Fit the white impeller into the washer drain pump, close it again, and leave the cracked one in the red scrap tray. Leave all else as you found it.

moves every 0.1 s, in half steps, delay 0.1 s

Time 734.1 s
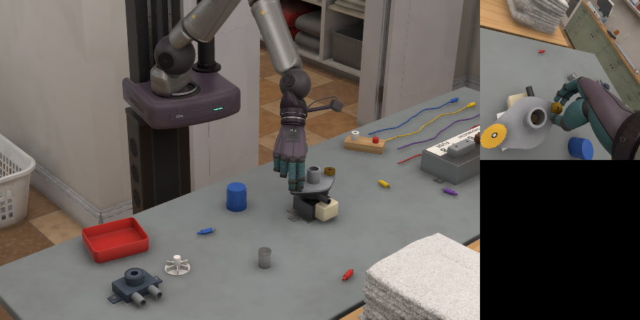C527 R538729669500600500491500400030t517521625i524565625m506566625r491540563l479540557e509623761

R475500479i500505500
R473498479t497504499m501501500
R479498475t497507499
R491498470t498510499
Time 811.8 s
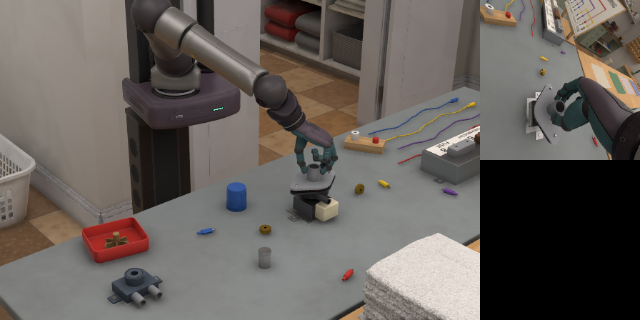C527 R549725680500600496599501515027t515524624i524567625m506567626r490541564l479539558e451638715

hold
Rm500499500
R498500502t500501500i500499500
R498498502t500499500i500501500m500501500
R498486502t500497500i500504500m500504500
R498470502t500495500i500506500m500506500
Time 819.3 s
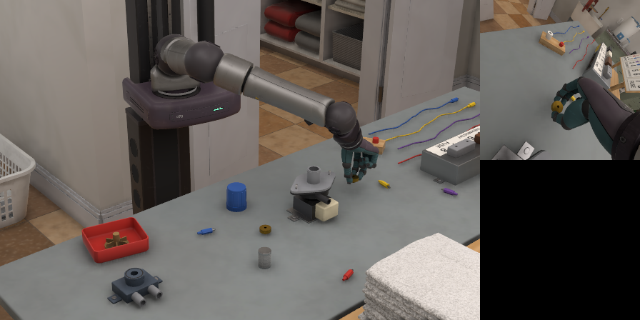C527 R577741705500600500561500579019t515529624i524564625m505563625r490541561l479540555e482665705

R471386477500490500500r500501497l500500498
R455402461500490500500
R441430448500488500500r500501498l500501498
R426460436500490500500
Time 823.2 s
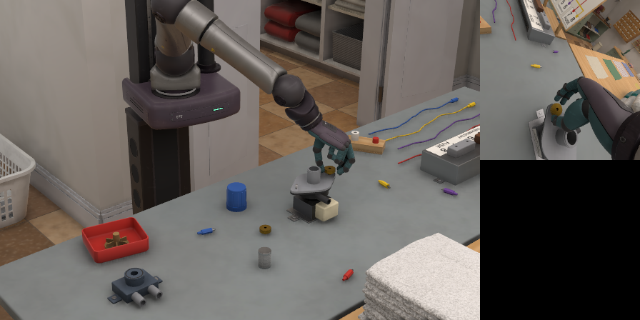C527 R562728689500600501600500492036t512518624i524569625m505568625r490542556l478542552e464633718

R525500519498500500500i500504500m501504500r500498507l500499504
R526498517t504506500r500500504
R530500509t505511499r500500504l501498504
R532498499t504514499r500500502
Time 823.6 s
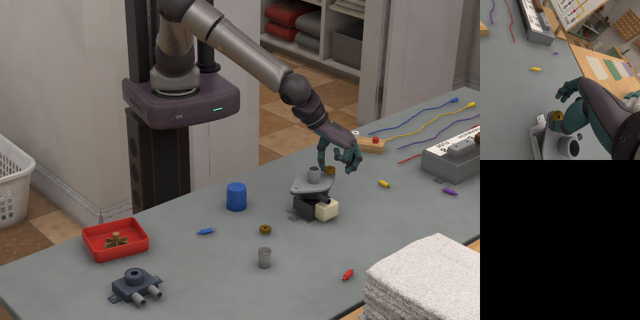C527 R566728691500600500600500491048t517510625i524573625m506572625r490541563l478540556e468632720

R526498485t500517498r500500502l501499503
R517498476t496517498r500500502
R501498472t493512498r500500501
R491498472t491506499r500499501l500500501
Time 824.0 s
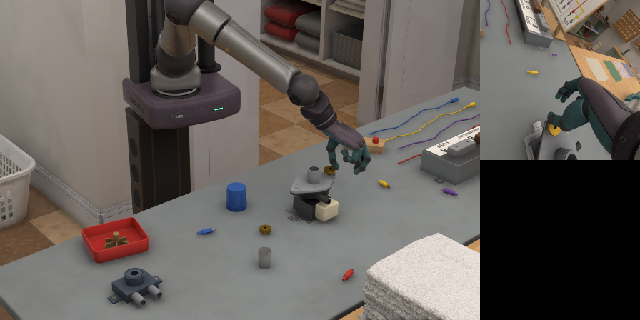C527 R570728689500600500600500491031t521527623i524573625m506572625r490541565l479539559e470634719

R479500481t493500500
R474500489t495496501
R470500499t496493502
R470500509t499490503
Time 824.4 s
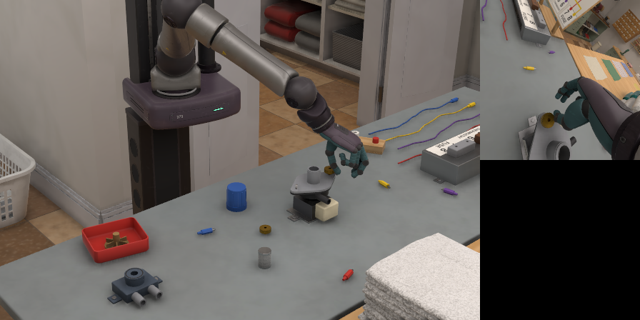C527 R567728685500600500600500491024t512533622i524573625m506572625r490540566l478539560e469635717

R474500519t501487503
R481500527t504485503
R493502532t507486502
R505500534t511491501
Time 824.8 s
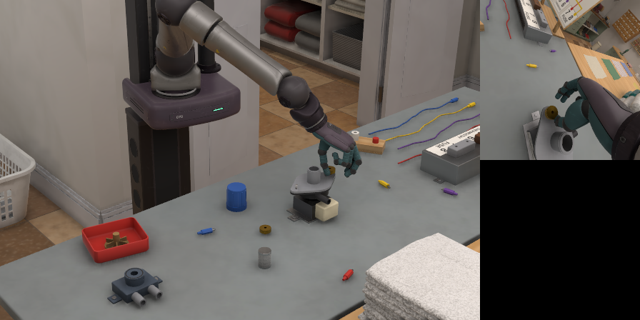C527 R563728687500600500600500491040t507517624i524573625m506572625r490540566l478539560e465633718

R517500528t512498501
R525498519t510503500
R528498509t507507500
R528498497t503510499
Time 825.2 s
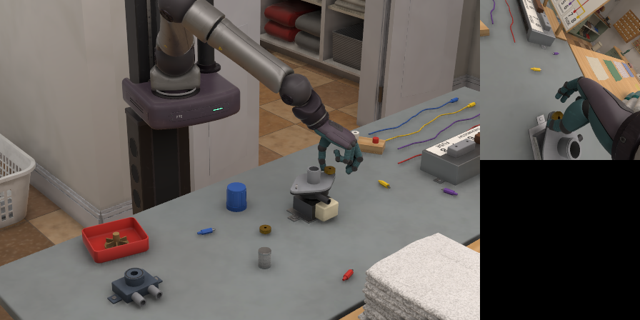C527 R566729691500600500600500492047t519510625i524573625m506572625r490540566l478539560e467632719

R524498485t499512499
R515498478t496513499
R503498472t493511499
R491498470t491507500
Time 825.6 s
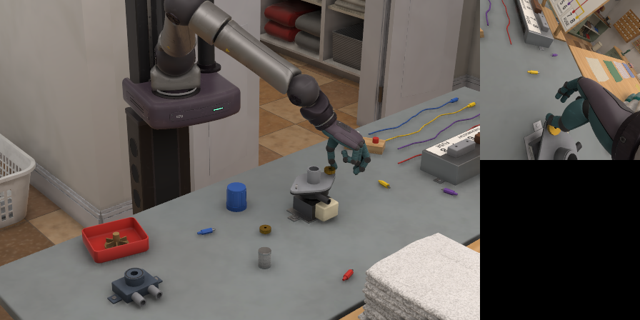C527 R570728689500600500600500491033t524525624i524573625m506572625r490540566l478539560e471634718

R479500477t489501500
R472500485t489496501
R468502497t491492501
R466502507t494488501
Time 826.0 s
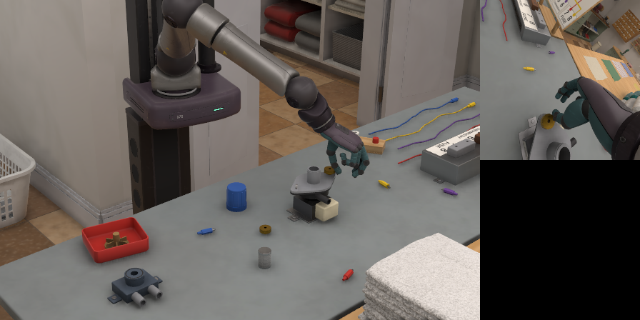C527 R568728685500600500600500491024t514533622i524573625m506572625r490540566l478539560e469635717

R472502519t498486502
R479502527t502485502
R493500532t505487502
R505498532t509492501
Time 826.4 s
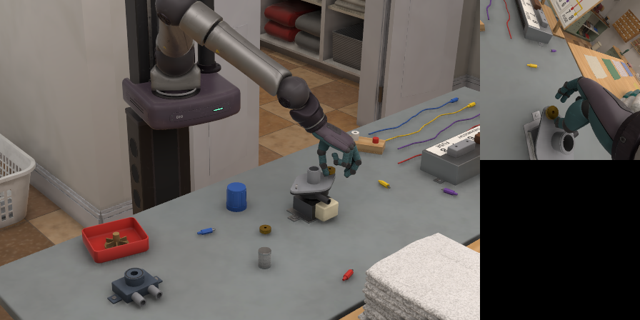C527 R563729687500600500600500491038t506519624i524573625m506572625r490540566l478539560e466634718

R517498526t510498501
R524498517t509503501
R528500507t506508500
R528498497t503511500
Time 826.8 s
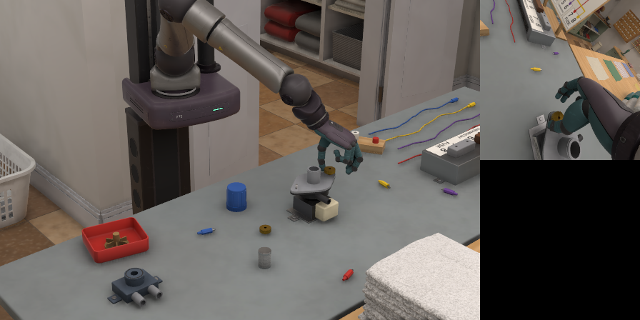C527 R566729691500600500600500491049t518508625i524573625m506572625r490540566l478539560e468632720

R524498487t500514499
R517498478t497516499
R505498470t493515499
R493498470t491512499
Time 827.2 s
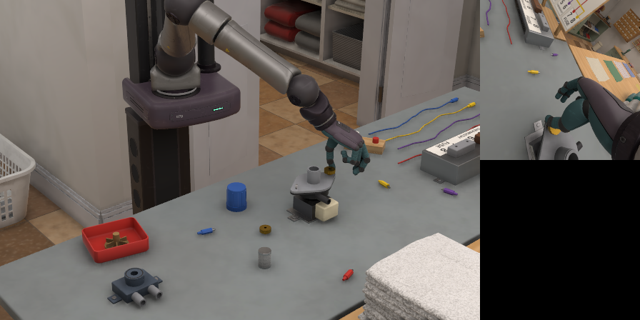C527 R570729689500600500600500491035t526522624i524573625m506572625r490540566l478539560e471634718

R481498474t489506499
R472500485t489500500
R468500497t491495500
R466500507t493491501
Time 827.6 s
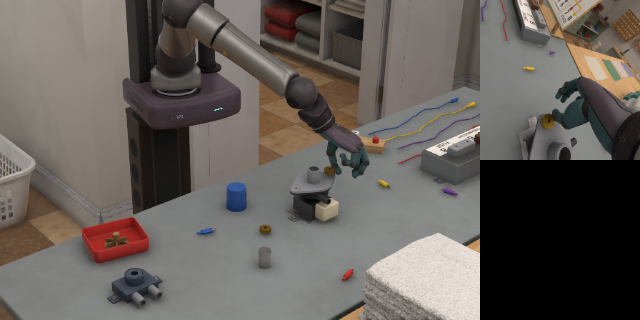C527 R567729685500600500600500491023t512534622i524573625m506572625r490540566l478539560e468635717

R472500519t497487502
R477502525t501485503
R475500525t505485503
R471498521t509489502
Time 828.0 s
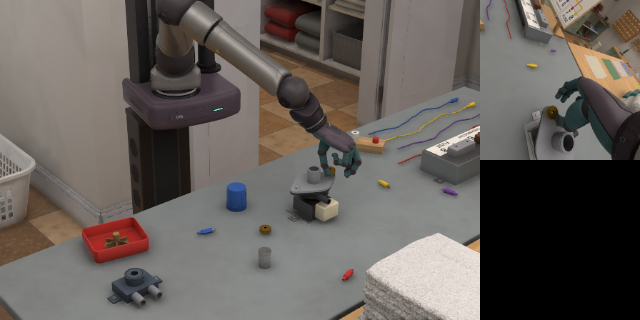C527 R563729687500600500600500491035t505522623i524573625m506572625r490540566l478539560e466634718

R474496513t510495501
R484498504t505502500
Rt502505499
hold
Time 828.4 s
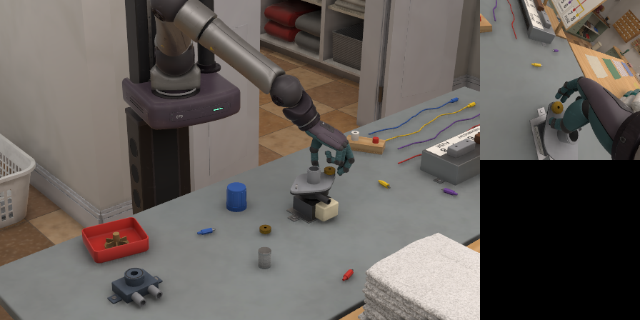C527 R560729689500600500600500492039t515518625i524573625m506572625r490540566l478539560e462632719

Rt500503500
hold
R506498500
R520500499
R526500503
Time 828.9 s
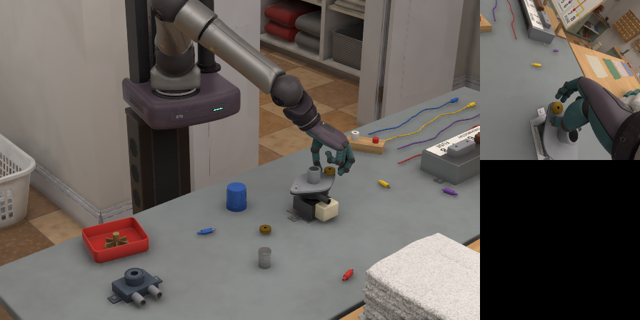C527 R561729689500600500600500492037t516521625i524573625m506572625r490540566l478539560e463632719

R524502511
R520500517
R524500517t501508499
R528500511t502511499
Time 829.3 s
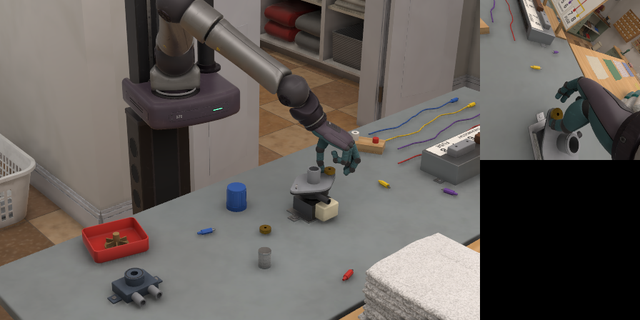C527 R564729690500600500600500492045t514512625i524573625m506572625r490540566l478539560e466632719

R532500501t502514499
R528498489t499517498
R519498479t495517498
R507498472t493512498
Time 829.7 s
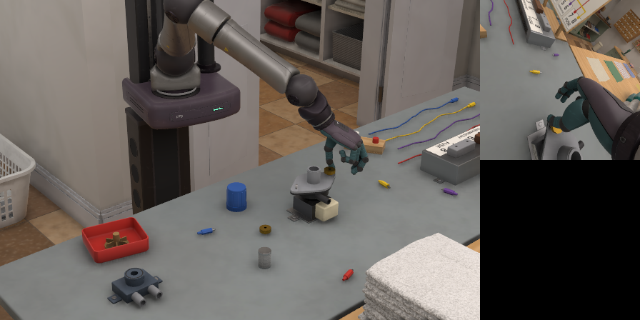C527 R570729690500600500600500491033t521524624i524573625m506572625r490540566l478539560e471634719

R495498470t492506499
R483498476t495500500
R476498485t497496500
R472498495t499493501
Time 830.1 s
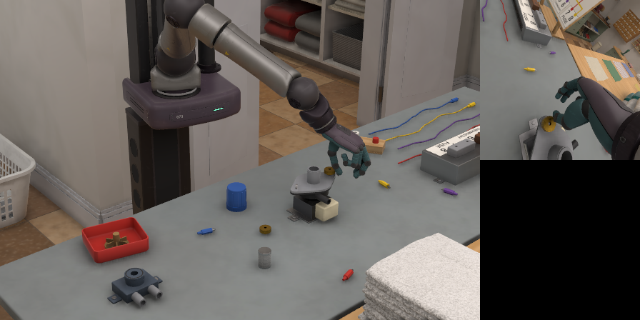C527 R568729686500600500600500492025t513532622i524573625m506572625r490540566l478539560e469635717

R470500503t500491501
R472500513t501487502
R475500523t503485503
R485500530t506484503
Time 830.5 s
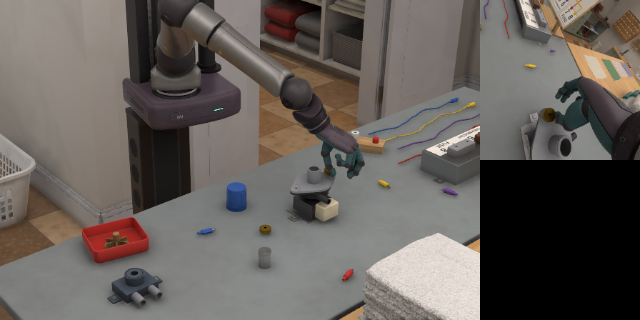C527 R564729686500600499600500492031t507526623i524573625m506572625r490540566l478539560e466634718

R499500536t509488502
R513500532t511495501
R523500523t510501501
R526500511t506505500
